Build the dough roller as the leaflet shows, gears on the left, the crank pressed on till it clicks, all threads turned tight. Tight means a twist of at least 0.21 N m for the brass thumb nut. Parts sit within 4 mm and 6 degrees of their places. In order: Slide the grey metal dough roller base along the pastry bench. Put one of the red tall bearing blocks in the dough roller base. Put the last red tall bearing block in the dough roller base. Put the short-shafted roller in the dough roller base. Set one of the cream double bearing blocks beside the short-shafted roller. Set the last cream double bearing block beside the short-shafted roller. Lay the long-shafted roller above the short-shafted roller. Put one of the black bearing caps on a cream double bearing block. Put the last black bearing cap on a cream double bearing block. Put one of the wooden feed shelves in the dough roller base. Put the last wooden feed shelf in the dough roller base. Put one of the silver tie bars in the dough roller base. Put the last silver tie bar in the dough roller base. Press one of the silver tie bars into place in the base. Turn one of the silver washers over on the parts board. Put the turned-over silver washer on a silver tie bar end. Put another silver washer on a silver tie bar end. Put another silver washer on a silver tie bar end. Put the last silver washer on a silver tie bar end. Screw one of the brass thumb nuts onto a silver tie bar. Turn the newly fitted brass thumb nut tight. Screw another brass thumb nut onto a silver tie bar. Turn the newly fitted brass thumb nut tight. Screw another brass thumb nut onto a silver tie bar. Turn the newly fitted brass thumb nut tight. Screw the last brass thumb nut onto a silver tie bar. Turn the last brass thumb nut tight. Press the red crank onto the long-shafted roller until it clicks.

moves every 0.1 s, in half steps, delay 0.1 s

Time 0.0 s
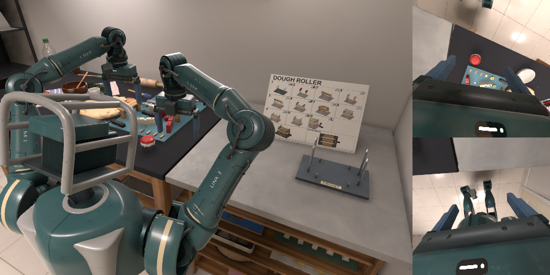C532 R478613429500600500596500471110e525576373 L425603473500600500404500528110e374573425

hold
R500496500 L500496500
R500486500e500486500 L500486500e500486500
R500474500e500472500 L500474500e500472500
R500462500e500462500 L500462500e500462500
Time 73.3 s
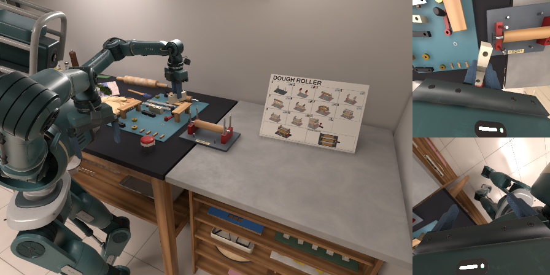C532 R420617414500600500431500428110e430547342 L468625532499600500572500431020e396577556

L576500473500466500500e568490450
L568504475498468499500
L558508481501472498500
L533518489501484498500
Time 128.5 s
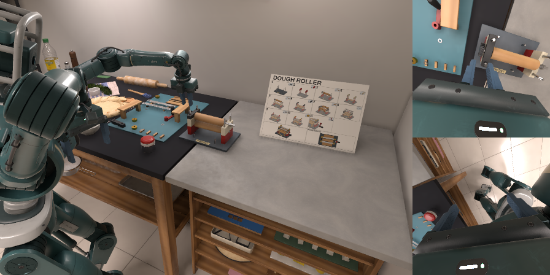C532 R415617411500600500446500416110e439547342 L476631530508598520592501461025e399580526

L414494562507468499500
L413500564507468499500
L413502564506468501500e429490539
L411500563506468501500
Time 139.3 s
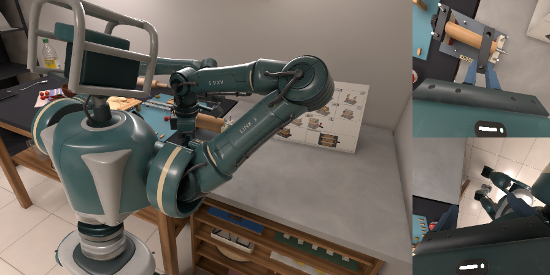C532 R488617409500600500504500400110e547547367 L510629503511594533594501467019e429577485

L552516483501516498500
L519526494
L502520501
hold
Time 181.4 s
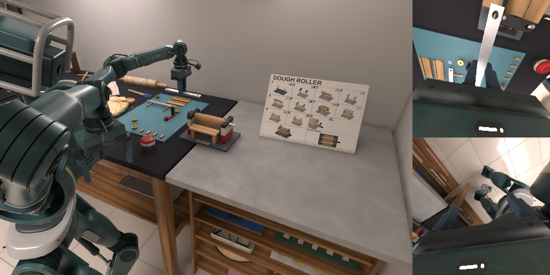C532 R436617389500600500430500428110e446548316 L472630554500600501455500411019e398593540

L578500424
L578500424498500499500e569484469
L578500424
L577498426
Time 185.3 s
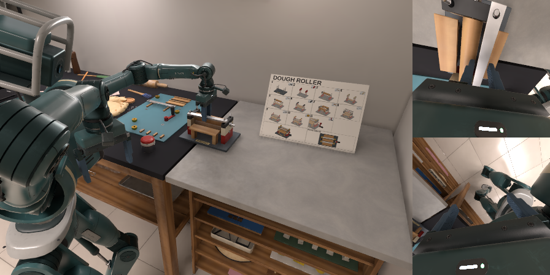C532 R436617389500600500430500428110e446548316 L500644515499600500454500411033e426594527

hold
hold
L499478502
L498454504
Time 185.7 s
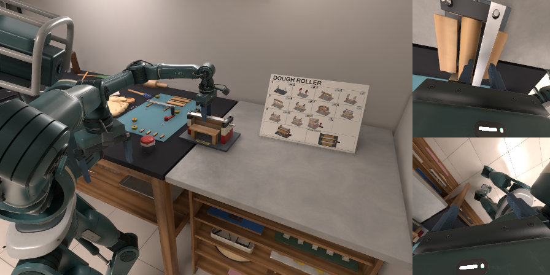C532 R436617389500600500430500428110e446547316 L500644515499600501454500411034e426594527

L493436508
L482434520
L462454550
L442484573500498500500
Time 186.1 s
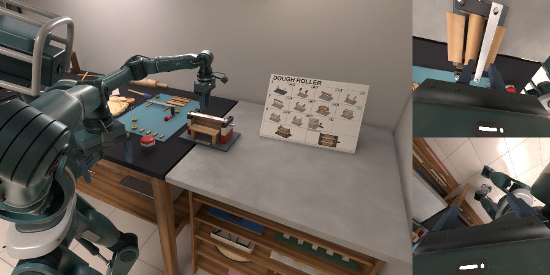C532 R436617389500600500430500428110e446547316 L497631519499600501454500411034e425590527

L433500586
L433502586
L432500584e436502529
L432500584
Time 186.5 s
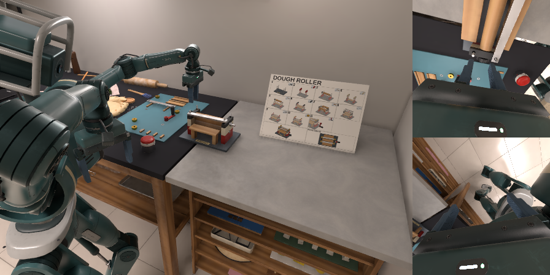C532 R436617389500600500430500428110e446548316 L485630535500600501455500411034e412591535

L431500585
L433500586500498500500
L434500585
L434500585
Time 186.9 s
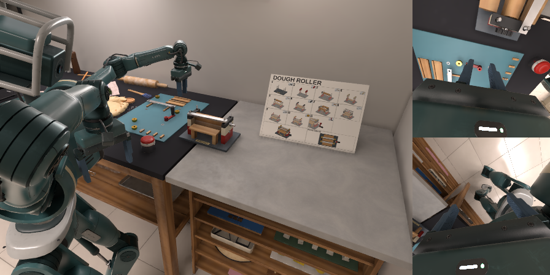C532 R436617389500600500430500428110e446548316 L468630556500600500455500411034e398592540

L434500585
L433500586500498500500
L433500586
L435500583500500500500
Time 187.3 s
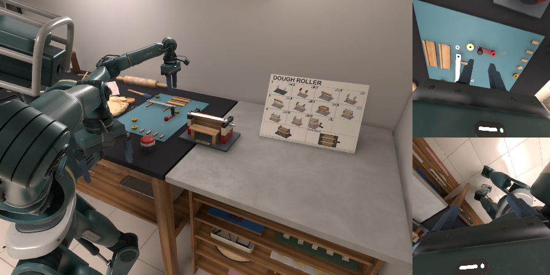C532 R436617389500600500430500428110e446548316 L454630575500600500456500410034e389594542

L437500578
L445500568
L461500552
L476500532
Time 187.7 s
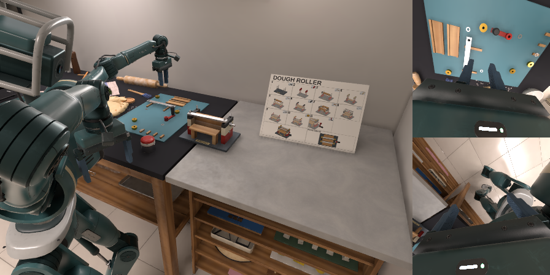C532 R436617389500600500430500428110e446548316 L441630591500600500456500410034e387595542

L490500515
L497500505500498500500
hold
hold
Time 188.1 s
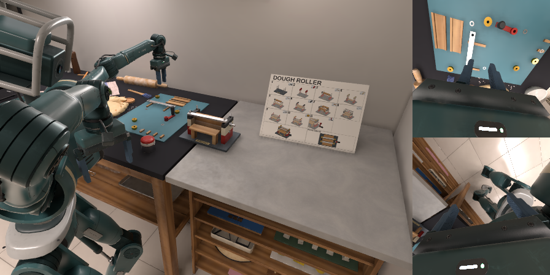C532 R436617389500600500430500428110e446548316 L438630594500600500456500410034e387594542

hold
hold
B500502500
B498508500
B496517500
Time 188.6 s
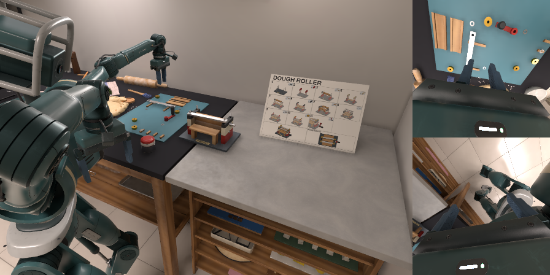C532 R436617389500600500430500428110e446548316 L438630594500600500456500410034e387594542

B494524500
B493528500
B494527500
B495522500
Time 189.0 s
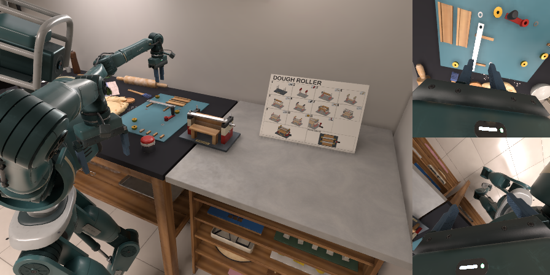C532 R431617399500600500430500428110e442548325 L433630604500600500457500410034e383594551

B497514500
hold
hold
hold
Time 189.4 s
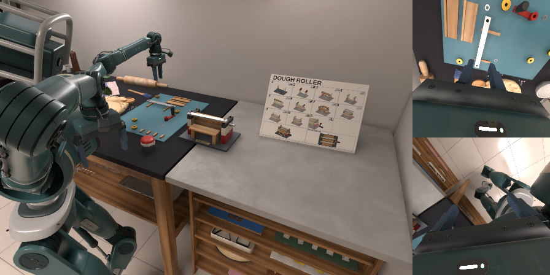C532 R429617404500600500430500428110e439548331 L431630609500600500457500410034e380594557

hold
hold
hold
hold
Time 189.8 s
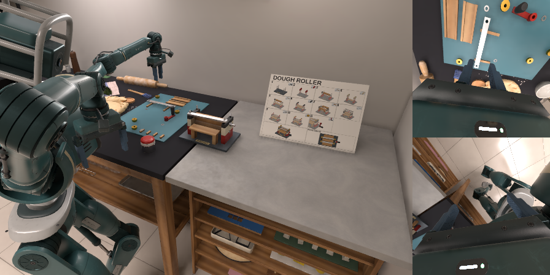C532 R429617404500600500430500428110e439548331 L431630608500600500457500410034e380594557

L500528500500500500497
L500558500
L501572503
L501576503
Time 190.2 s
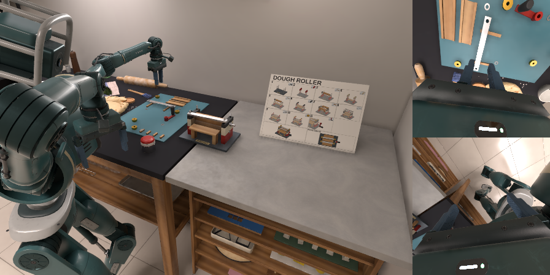C532 R429617404500600500430500428110e439548331 L431638608500600500457500410031e379596557

L500576500
L500576500
L501574503502502501500
L501568503
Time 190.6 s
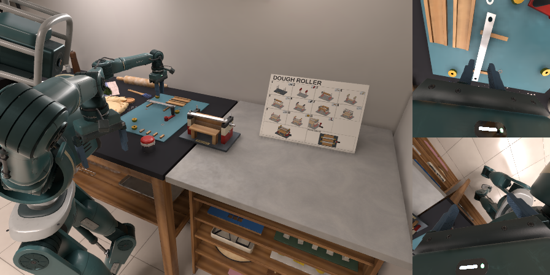C532 R429617404500600500430500428110e439548331 L431655609499600500456500410031e377601558

L502556501
L500540500
L500532500
L500524500
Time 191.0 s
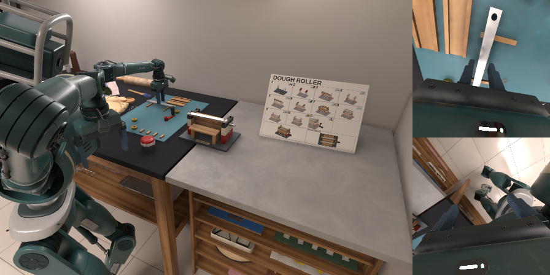C532 R429617404500600500430500428110e439548331 L431666609499600501456500410031e377603558

L500514500
hold
hold
hold
L500500500501500498469
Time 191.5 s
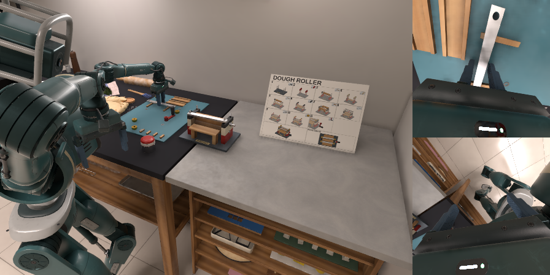C532 R429617404500600500430500428110e439548331 L431669609499600501456500410031e378604557

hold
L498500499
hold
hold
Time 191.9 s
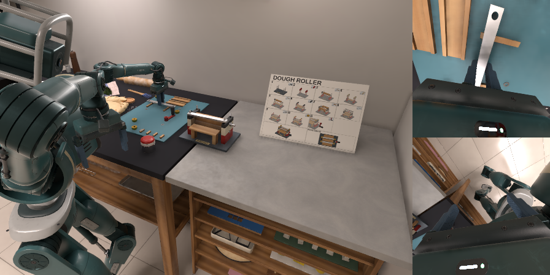C532 R429617404500600500430500428110e439548331 L431669609500600501456501410019e377604558

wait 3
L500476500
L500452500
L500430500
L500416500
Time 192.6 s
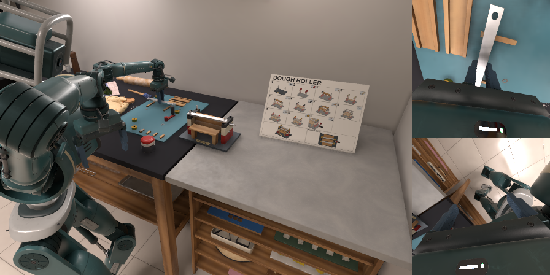C532 R429617404500600500430500428110e439548331 L431664609500600501456501410019e376603558

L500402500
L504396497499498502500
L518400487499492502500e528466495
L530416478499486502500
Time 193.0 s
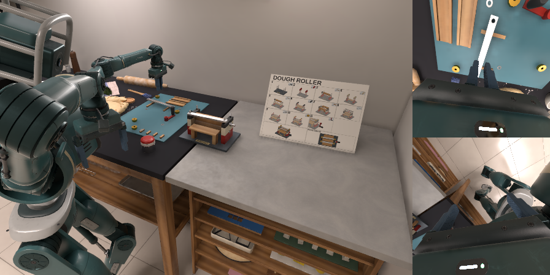C532 R429617404500600500430500428110e439548331 L432643609500600501456501410009e377599557

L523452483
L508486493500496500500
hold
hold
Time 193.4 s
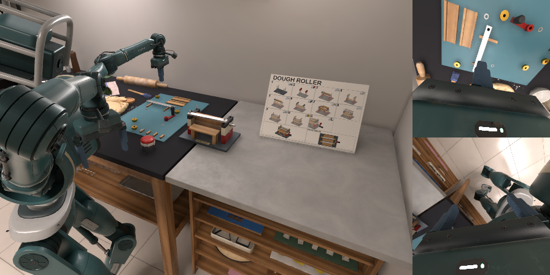C532 R429617404500600500430500428110e439548330 L436632605500600500462500407000e382594557

L500502500
L500502500500500500531
L492524502500504500500
L484552505500510500500
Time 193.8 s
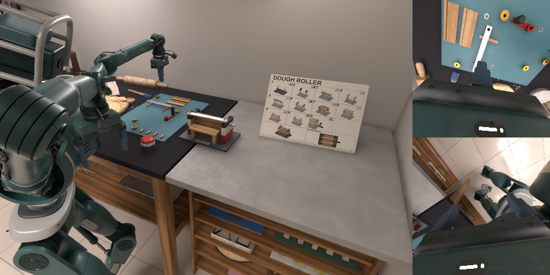C532 R429617404500600500430500428110e439548330 L436632605500600500462500407000e381595557

L480574507500512500500
L480584507498512499500
L486582504498508499500
L492574502500504500500
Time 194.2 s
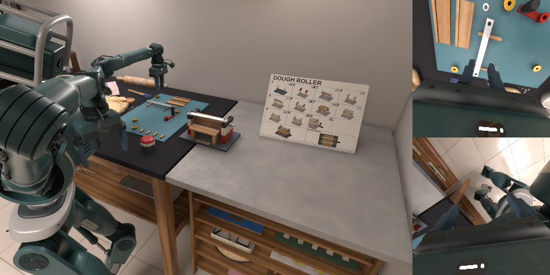C532 R429617404500600500430500428110e439548330 L432646607500600500455500411031e376599558

L497554501
L500536500
L500518500
hold
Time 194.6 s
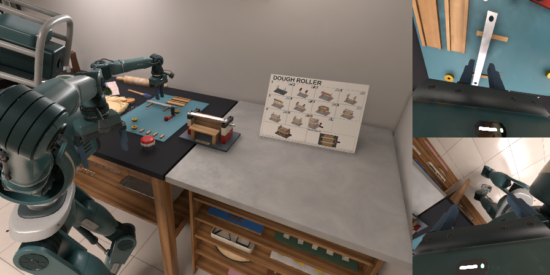C532 R429617404500600500430500428110e439548330 L431659607500600500453500411031e375602558

hold
hold
L500516500
L500532500
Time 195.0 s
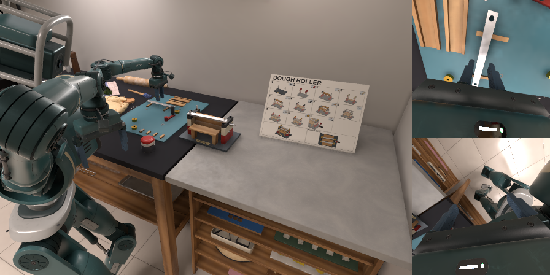C532 R429617404500600500430500428110e439548330 L431660607500600500454500411031e374602558

L498534499
L498528499
L500522500
L500518500
